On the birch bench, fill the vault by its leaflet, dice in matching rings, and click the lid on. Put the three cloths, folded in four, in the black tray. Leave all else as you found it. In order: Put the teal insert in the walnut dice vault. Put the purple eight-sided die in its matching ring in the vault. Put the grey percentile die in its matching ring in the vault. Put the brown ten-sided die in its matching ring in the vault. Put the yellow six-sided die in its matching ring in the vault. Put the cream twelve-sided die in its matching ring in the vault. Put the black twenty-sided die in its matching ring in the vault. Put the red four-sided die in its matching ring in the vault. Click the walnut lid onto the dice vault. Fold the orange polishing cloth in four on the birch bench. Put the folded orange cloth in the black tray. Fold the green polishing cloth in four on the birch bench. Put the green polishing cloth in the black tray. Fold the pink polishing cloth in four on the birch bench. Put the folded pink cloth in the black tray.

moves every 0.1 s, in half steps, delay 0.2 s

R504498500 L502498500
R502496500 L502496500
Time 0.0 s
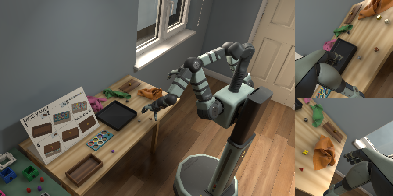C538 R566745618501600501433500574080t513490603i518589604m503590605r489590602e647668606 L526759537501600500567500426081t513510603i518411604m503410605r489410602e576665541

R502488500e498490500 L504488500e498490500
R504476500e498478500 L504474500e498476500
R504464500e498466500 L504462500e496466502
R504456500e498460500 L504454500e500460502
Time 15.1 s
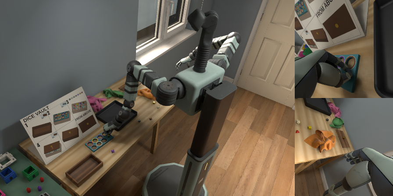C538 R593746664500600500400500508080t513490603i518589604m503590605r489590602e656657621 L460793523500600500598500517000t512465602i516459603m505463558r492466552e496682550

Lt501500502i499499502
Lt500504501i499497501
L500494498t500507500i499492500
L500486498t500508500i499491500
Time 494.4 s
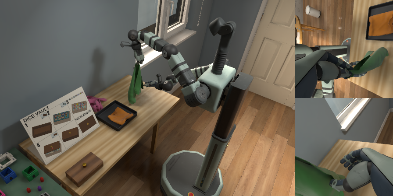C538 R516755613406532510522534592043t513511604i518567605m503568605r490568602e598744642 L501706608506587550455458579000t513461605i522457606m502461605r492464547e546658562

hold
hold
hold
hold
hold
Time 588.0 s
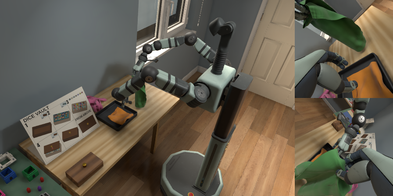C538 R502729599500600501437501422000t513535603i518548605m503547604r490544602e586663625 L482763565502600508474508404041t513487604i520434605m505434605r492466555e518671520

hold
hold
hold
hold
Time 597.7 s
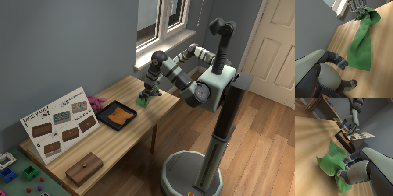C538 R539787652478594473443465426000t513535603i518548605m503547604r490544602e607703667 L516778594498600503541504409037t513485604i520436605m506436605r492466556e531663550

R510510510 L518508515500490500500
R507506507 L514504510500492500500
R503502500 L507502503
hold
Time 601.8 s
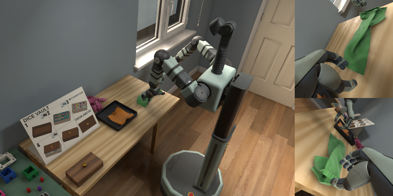C538 R547780660485598487427480435037t512514605i518564606m503564605r489565602e611686667 L520781598498600503549503413037t513485604i520436605m506436605r492466556e535665557

R503484490503520493500
R504492488502520496500
R505498487502520496500
R505500487500520497500
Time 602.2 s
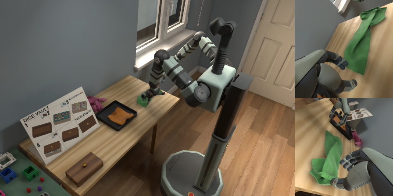C538 R548776659489599492417486446037t512514605i518564606m503564605r489565602e612677665 L520781598498600503549503413037t513485604i520436605m506436605r492466556e535665557

R504500485500522497500
R502500486500522497500
R502500486500520497500
R505502487500520497500
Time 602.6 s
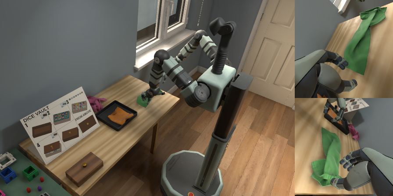C538 R549776657490599495409489459037t512514605i518564606m503564605r489565602e613674664 L520781598498600503549503413037t513485604i520436605m506436605r492466556e535665557

R505500487500520497500
R504500488500520497500
R502500486500520497500
R504500485500522497500
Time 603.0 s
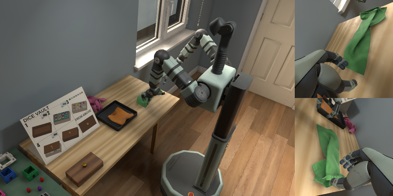C538 R549777655491600496404490473037t512514605i518564606m503564605r489565602e612671663 L520781598498600503549503413037t513485604i520436605m506436605r492466556e535665557

R505500487500522497500
R505502487500520497500
R504502488500520497500
R504500488500520497500
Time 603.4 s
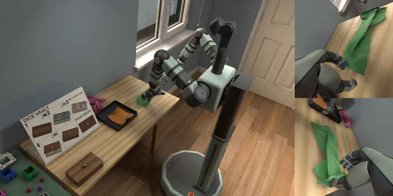C538 R550777652492600498401492489037t512514605i518564606m503564605r489565602e611670661 L520781598498600503549503413037t513485604i520436605m506436605r492466556e535665557

R504500488500522497500
R505502487500522497500
R505502487500520497500
R504500488500520497500
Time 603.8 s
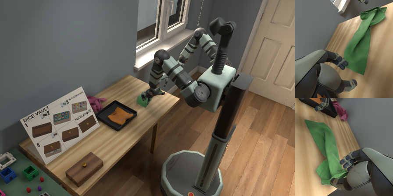C538 R550778650494600499400494504037t512514605i518564606m503564605r489565602e609668658 L520781598498600503549503413037t513485604i520436605m506436605r492466556e535665557

R504500488502520496500
R504502488502520496500
R505502487500520497500
R505502487500520497500e481500484
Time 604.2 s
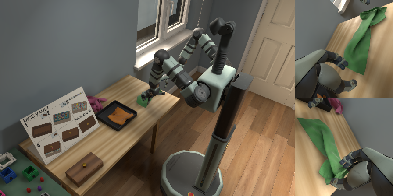C538 R551778648496600500402496520037t512514605i518564606m503564605r489565602e605666654 L520781598498600503549503413037t513485604i520436605m506436605r492466556e535665557

R504500492502516499500
R503500493502512499500
hold
R500498497500502500500
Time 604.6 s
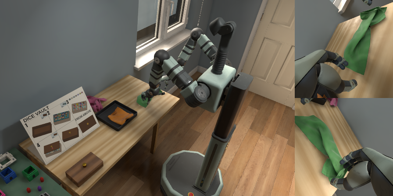C538 R552779646497600501406497533037t512514605i518564606m503564605r489565602e601666651 L520781598498600503549503413037t513485604i520436605m506436605r492466556e535665557

R502498499
hold
hold
hold
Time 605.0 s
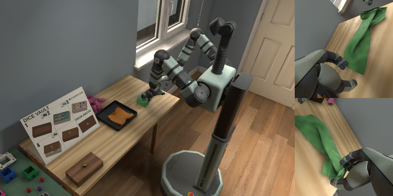C538 R551779645497600501407497536037t512514605i518564606m503564605r489565602e600666650 L520781598498600503549503413037t513485604i520436605m506436605r492466556e535665557

R502500499
hold
R503500500
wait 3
Ri500501500
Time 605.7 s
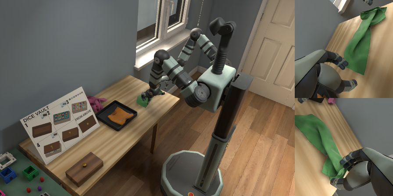C538 R552779645497600501407497536037t512514605i518564606m503564605r489565602e600666650 L520781598498600503549503413037t513485604i520436605m506436605r492466556e535665557

Rt500494501i500507501m501504501r500495498
Rt500485501i501516501m501512501r501481489
Rt501479499i502519499m502520500r502472472
Rt501482497i502517497m502521499r502476461
Rr501490468
Rr501498482
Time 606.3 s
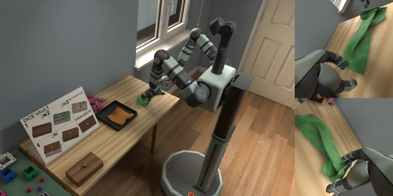C538 R552779645497600501407497536070t513497605i519582606m504580606r490539582e600666650 L520781598498600503549503413037t513485604i520436605m506436605r492466556e535665557

Rt500497500r500500493
hold
hold
Rr500500499
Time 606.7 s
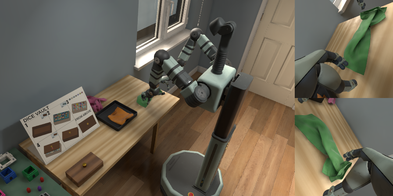C538 R552779645497600501407497536080t513489603i520589604m506590605r492534556e600666650 L520781598498600503549503413037t513485604i520436605m506436605r492466556e535665557

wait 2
R500502497500506500500t500508501i500493501m500497500 L503502500500498500500
R499504496500512500500t500511501i500490501m500494500 L504506502500496500500
R499508496500520500500t500513501i500488501m500491500 L502510503500494500500
R499510496500524500500t499512500i500489500m500490500 L503512505500494500500
R498512494500526500500t499511500i500489500m500489500 L503512505500492500500
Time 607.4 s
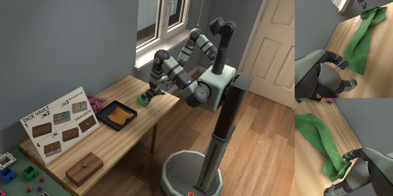C538 R552779645497600502408497540076t513496604i520583605m506587605r492534555e599666649 L521781598498600503550503414037t513485604i520436605m506436605r492466556e535666558

R498510494503526500500t500511500i500489500m500489500 L503512505501492502500
R499512496503526500500t500506500i500495500m500489500 L506512505501492502500
R499510496501526502500t500505500i500496500m500495500 L506512505501492502500
R501512494500528500500m500495500 L505512507501492502500
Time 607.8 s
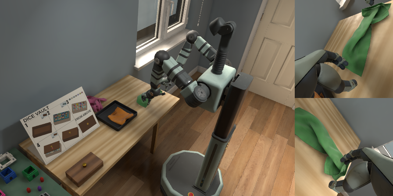C538 R551782644497600502417497556048t512510604i520569605m505573605r492534555e592669643 L521784599498600503555504417037t513485604i520436605m506436605r492466556e536668561

R501512494502528499500m500499500 L505512507500492500500
R499512496502526499500t501506499i500496499m500496499r500500499 L503514505500492500500
R499510496500526500500t500501500i500499500m500498500r500499500 L502514503501492502500
R498510494501526502500t500504500i500498500m500497500r500500499 L502516503501494502500
